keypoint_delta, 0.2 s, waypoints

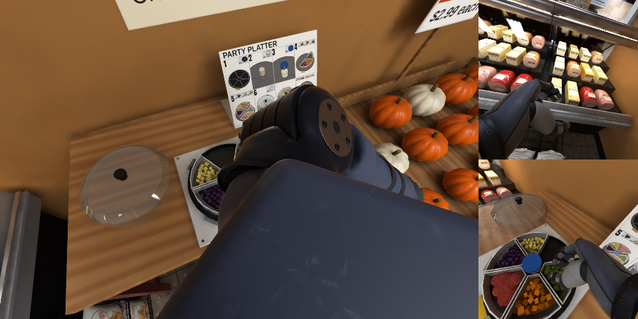R 31 551 387, -22 86 -46, -80 11 59, 12, tips 15 33 124, 23 61 126, 6 60 125, -10 41 66, -22 38 59. L -556 484 -240, -52 64 57, 74 0 68, 52, tips 15 -13 124, 24 -80 125, 6 -80 125, -10 -40 66, -22 -39 60. Base. Head -68 58. Camera 1530, 0 85 52, 100 0 0

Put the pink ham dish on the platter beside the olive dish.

R563502507482501506493500506t500500500i500500500m500500500r500500500l500501501 L500501500503499503497499497t500501500i500499500m501500500r500500501l500500500 B500500500 E500500
